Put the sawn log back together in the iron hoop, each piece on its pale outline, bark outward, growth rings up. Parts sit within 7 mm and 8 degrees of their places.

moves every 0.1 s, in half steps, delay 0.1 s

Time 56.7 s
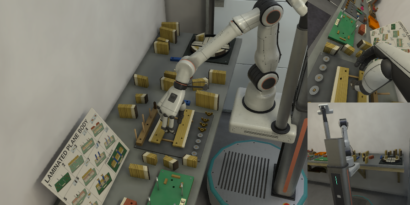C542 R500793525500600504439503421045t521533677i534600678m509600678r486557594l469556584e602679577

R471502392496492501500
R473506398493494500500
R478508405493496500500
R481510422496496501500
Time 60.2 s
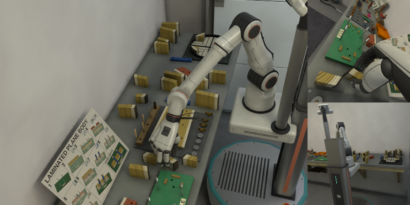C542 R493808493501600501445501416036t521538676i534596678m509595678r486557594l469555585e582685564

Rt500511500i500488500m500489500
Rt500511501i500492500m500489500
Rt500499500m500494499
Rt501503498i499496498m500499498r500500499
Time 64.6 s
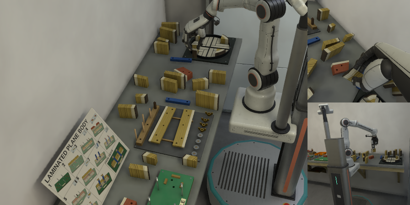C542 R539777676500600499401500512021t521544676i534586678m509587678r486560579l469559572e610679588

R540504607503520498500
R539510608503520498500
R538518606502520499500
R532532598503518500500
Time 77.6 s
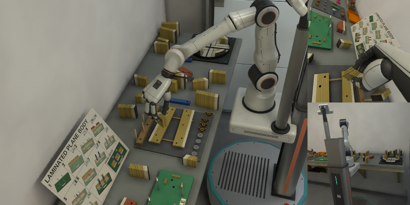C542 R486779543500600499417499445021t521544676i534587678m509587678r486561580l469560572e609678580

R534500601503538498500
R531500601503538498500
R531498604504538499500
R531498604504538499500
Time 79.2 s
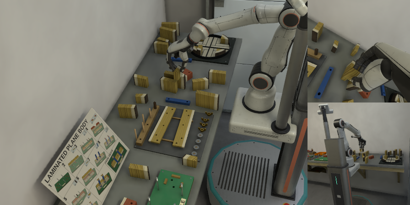C542 R512778628500600498415501553021t521544676i534587678m509587678r485561579l469560572e630680572

R546498598503540498500
R548498594503538498500
R551498594503538498500
R554498592503538498500
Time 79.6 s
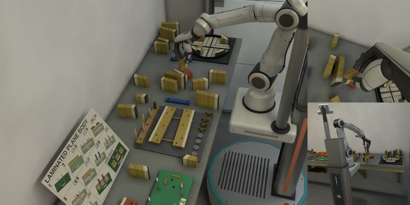C542 R522778649499600498434501575021t521544676i534587678m509587678r485561579l469560572e626680571

R559500591503538498500
R560498590503538498500
R565498589503540498500
R569498588502540496500
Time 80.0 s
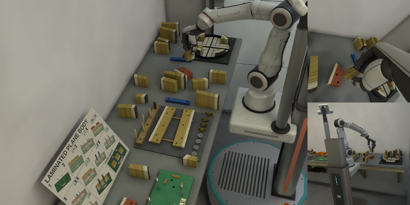C542 R532778666499600498455501589021t521544676i534587678m509587678r485561579l469560572e623679571

R574498585502538496500
R578500584503538498500
R582500579503538498500
R585500577502538496500
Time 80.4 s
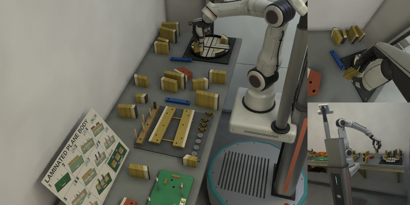C542 R547777684499600498482502598021t521544676i534587678m509587678r485561579l469560572e617678575

R587504573502538496500
R590508570503536498500
R591516565502534496500
R589526559502532496500
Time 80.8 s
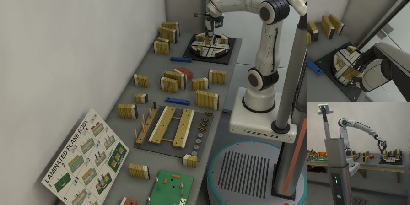C542 R568778702499600499512501599021t521544676i534587678m509587678r485561579l469560572e612678583

R581542550502528496500
R565552539503522498500
R541550522502514499500t501513496m500495498
R519540509500506497500
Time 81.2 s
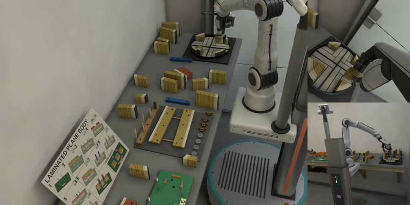C542 R583788712499600499531501595021t521544676i534587678m509587678r485561579l469560572e610679591

R506522501
hold
R499500498
hold
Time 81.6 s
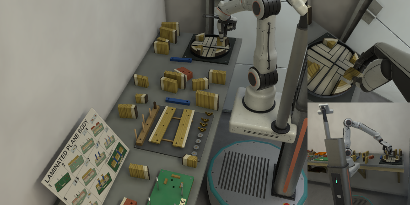C542 R585792712500600499532501595021t521544676i534587678m509587678r485561579l469560572e609679593

R500502500
R500516500503500500500
R500534500
R500550497
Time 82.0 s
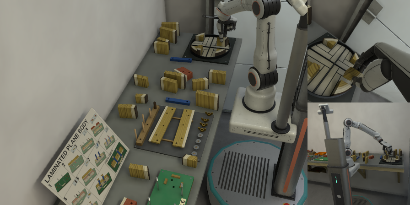C542 R585794713500600500532500595021t521544676i534587678m509587678r485561579l469560572e608680595

R502554496
R503542490
R505524486
R503506490
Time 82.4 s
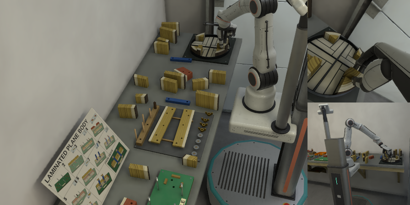C542 R585804712500600500532500595021t521544676i534587678m509587678r485561579l469560572e607680598

hold
R502498499
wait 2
R499498498
hold
R498498497
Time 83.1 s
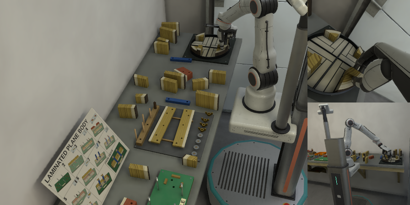C542 R585805711500600500532500595021t521544676i534587678m509587678r485561579l469560572e607680598

hold
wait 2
Rt501506499i499497499m500497499
Rt501500500i500499500m500499500
Rt500499500i500501500m500501500
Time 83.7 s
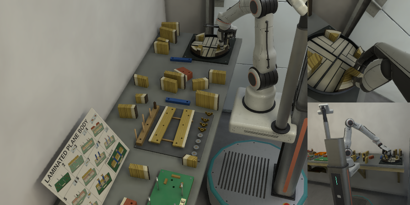C542 R585805710500600500532500595022t521544676i534587678m509587678r485561579l469560572e607680598

Rt500499500i500502500m500502500
Rt500499500i500502500m500503500
Rt500498500i500503500m500503500
Rt500495500i500506500m500506500r500497504l501497503
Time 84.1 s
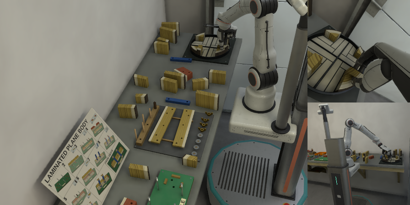C542 R585805710500600500532500595026t521542677i534589678m509590678r485561579l469560572e607680598

Rt500496500r501496505l500498504
Rt500498500r500497509l501497508
Rr500499507l501499505
Rr500499505
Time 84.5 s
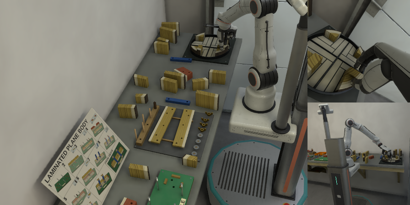C542 R585805710500600500532500595036t521538676i534595678m509595678r486557587l469556579e607680598

Rr500500503l501500502
R499498498r500500503l501499503
R499496498r500500503l500500502
R499488498l500500503
